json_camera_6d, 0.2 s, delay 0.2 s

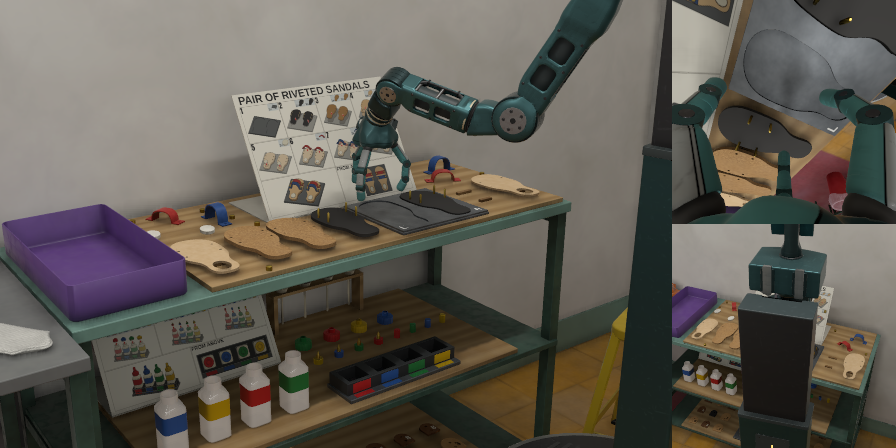R 89 -86 1960, 2 95 33, 54 26 -80, 121, tips 0 -80 153, 47 27 152, -63 37 153. Base. Camera 636, -1 -95 -32
{"arm": {"position": [0.089, -0.086, 1.960], "rotation": [0.842, -0.190, 0.505, 0.540, 0.265, -0.799], "gripper": 0.121, "thumb": [0.000, -0.080, 0.153], "index": [0.047, 0.027, 0.152], "middle": [-0.063, 0.037, 0.153]}, "base": [0.000, 0.000, 0.000]}

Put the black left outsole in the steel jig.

{"arm": {"position": [0.006, -0.063, 1.916], "rotation": [0.711, -0.234, 0.663, 0.703, 0.225, -0.675], "gripper": 0.121, "thumb": [0.000, -0.079, 0.153], "index": [0.047, 0.027, 0.152], "middle": [-0.064, 0.036, 0.153]}, "base": [0.000, 0.000, 0.000]}
